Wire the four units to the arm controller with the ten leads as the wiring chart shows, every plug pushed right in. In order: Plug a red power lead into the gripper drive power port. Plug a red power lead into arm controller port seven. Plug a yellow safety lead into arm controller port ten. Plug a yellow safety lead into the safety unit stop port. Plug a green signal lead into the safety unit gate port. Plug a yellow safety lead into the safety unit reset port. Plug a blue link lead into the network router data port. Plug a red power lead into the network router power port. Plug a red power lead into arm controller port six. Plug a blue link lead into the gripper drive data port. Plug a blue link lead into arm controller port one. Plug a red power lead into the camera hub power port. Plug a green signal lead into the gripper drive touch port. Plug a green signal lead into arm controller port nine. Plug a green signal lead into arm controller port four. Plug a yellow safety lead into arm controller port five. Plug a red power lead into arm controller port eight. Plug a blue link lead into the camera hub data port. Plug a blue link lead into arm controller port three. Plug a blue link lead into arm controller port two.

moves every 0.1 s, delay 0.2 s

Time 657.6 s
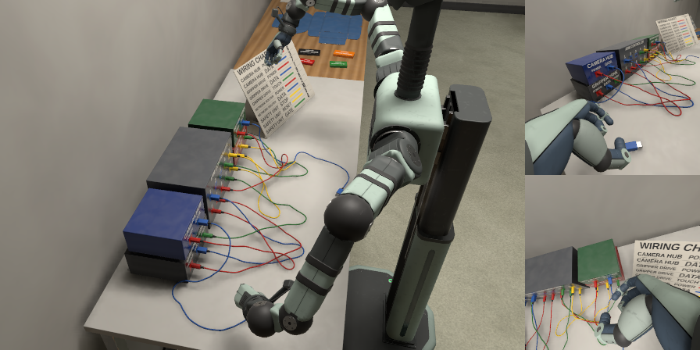C541 R510683606492552415444568548014t514520591i514558591m506536562r492534555e596641625 L499743409536582545579499438015t514480590i514441592m506463562r492466555e543656394

L504516493500515500500
L503516495500512501500
L502513498500507501500
L502509499
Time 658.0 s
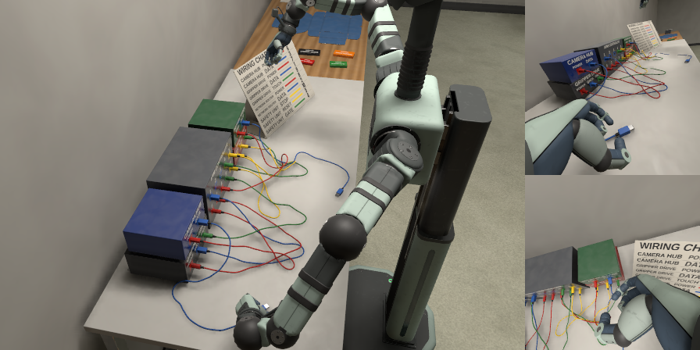C541 R510683606492552415444568548014t514520591i514558591m506536562r492534555e596641625 L501750405546582535562499421015t514480590i514441592m506463562r492466555e541668392

L502505500500500500500
hold
hold
hold
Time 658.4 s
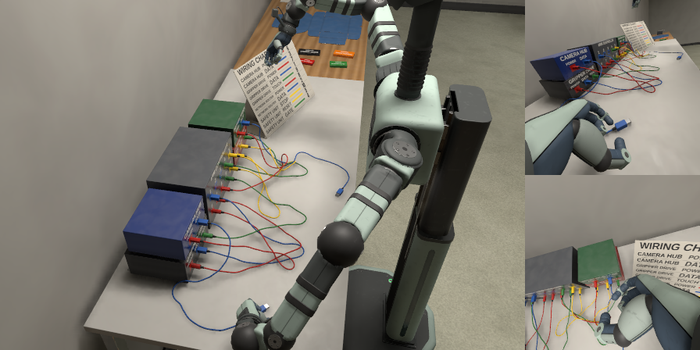C541 R510683606492552415444568548014t514520591i514558591m506536562r492534555e596641625 L501754404547582533558500419015t514480590i514441592m506463562r492466555e541673393

hold
hold
L501499502
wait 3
L498504507t500499500
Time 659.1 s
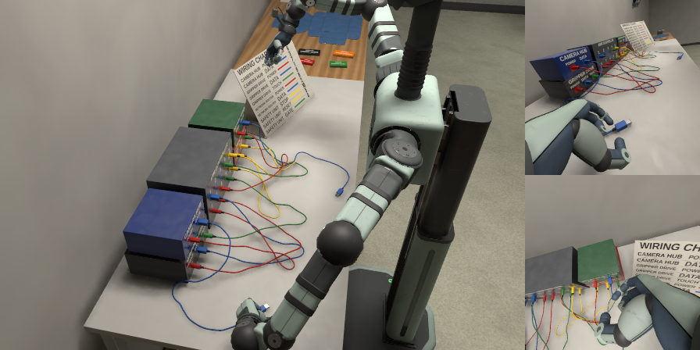C541 R510683606492552415444568548014t514520591i514558591m506536562r492534555e596641625 L501754404547582533558500419015t514480590i514441592m506463562r492466555e541673393

L494510513t500496499i501504498m500500499r500500499
L490516519t500499500i500501500m500501500r500501500
L487520522t500498499i500503499r500501500
L489522518t500493498i501507498m500500498r500500498
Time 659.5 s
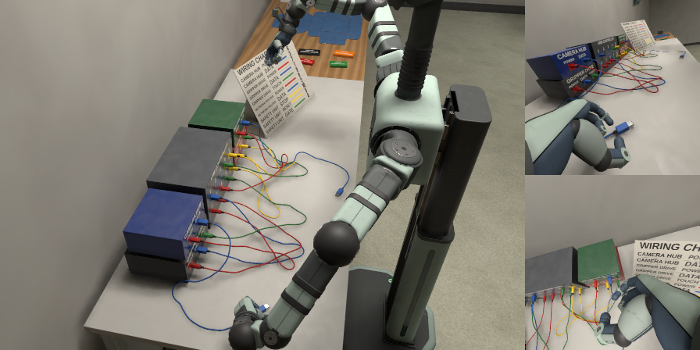C541 R510683606492552415444568548014t514520591i514558591m506536562r492534555e596641625 L499757408547582534559500419012t514478590i515443591m506463562r492466555e539675394

L493522511t500500501i500501500m499500500r500499500
L499519505i500497501m500500501r500500501
L501516501i499496502
L501510500
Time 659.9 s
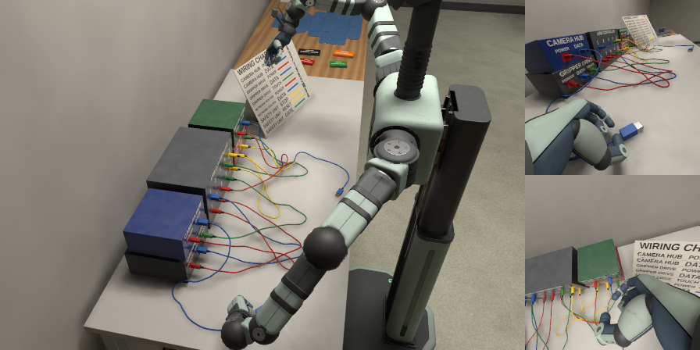C541 R510683606492552415444568548014t514520591i514558591m506536562r492534555e596641625 L495768415547582534558500419009t514476590i515445591m505464562r492466555e535684398

L501505500
L501502500
hold
hold
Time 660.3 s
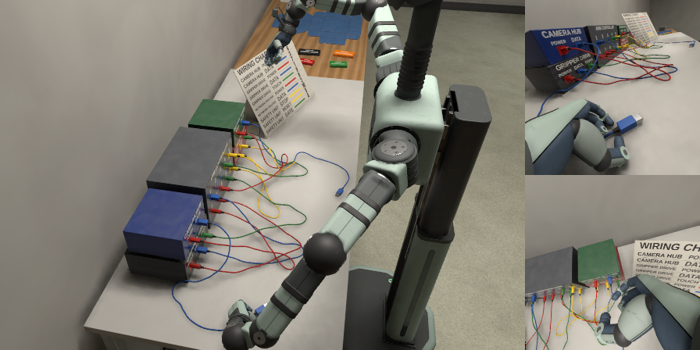C541 R510683606492552415444568548014t514520591i514558591m506536562r492534555e596641625 L494771415547582534559500419012t514478591i514444592m506464563r492467556e535688399

Li500499500r500499500
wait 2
L501499501t500498500i500502500
Lt500495500i500505500
hold
Li500505500
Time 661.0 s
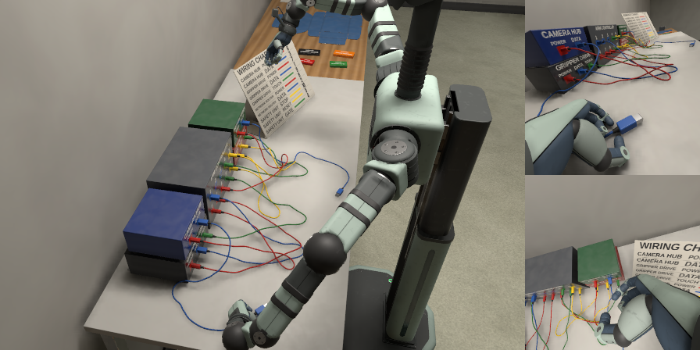C541 R510683606492552415444568548014t514520591i514558591m506536562r492534555e596641625 L494771415547582534559500419009t514476591i514445592m506464563r492466555e535688399

Li500505500
L501499500t500499500i501505500
Lt500498500i501505500
Lt500498500i501505500
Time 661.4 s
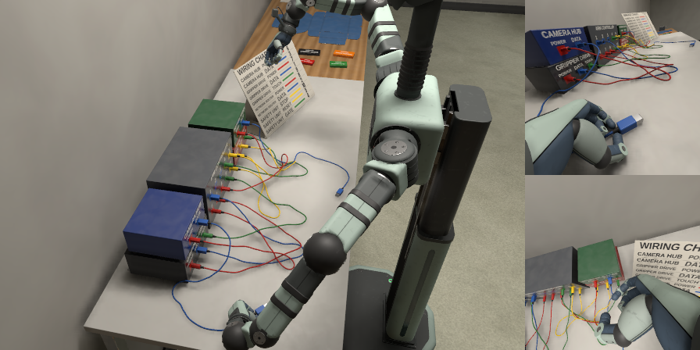C541 R510683606492552415444568548014t514520591i514558591m506536562r492534555e596641625 L494771415547582534559500419003t514473591i515450592m506464563r492466555e535688399

Lt500496500i500505500
Lt500496500i500503500
Lt500497498i500503498
Lt501493496i502507496m500500498r500500498
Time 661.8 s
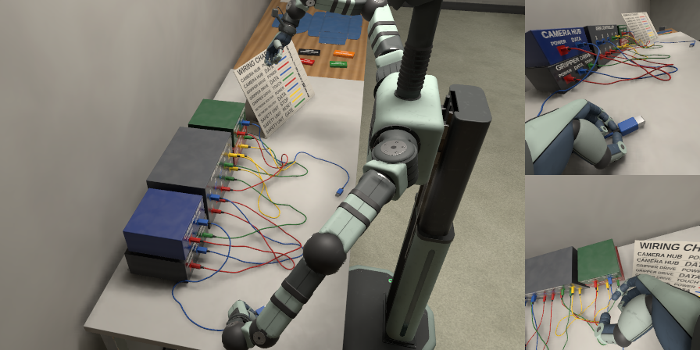C541 R510683606492552415444568548014t514520591i514558591m506536562r492534555e596641625 L494771415547582534559500419000t514471591i516455593m506464563r492466555e535688399

Lt501490494i502510493m500500497
Lr500500498
Lt501493496i500507495m500500497r500500498
L502497501i500507496m500500497r500500498
